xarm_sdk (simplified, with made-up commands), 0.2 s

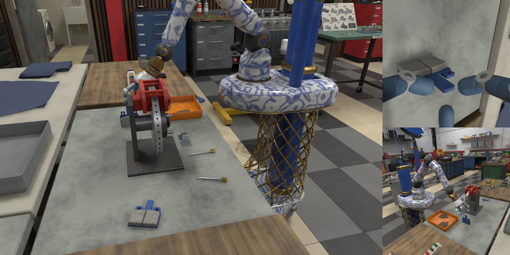R 628 60 880, 61 5 -79, 72 -45 53, 31, tips 0 -24 133, 20 11 133, -20 12 132. Base. Camera 630 1158 1318, -20 -87 -46, -97 23 -1
arm.set_servo_cartesian([628.1, 59.5, 879.6, 146.4, -18.0, 69.3])
arm.set_gripper_position(183)
arm.move_thumb(0.0, -23.5, 132.8)
arm.move_index(20.0, 11.2, 132.8)
arm.move_middle(-20.2, 11.9, 132.5)
base.move(0.0, 0.0, 0.0)

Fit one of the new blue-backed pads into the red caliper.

arm.set_servo_cartesian([628.4, 59.4, 879.7, 146.2, -18.2, 69.2])
arm.set_gripper_position(187)
arm.move_thumb(0.0, -23.8, 133.0)
arm.move_index(20.5, 11.4, 133.0)
arm.move_middle(-20.6, 12.2, 132.7)
base.move(-0.1, 0.0, 0.0)
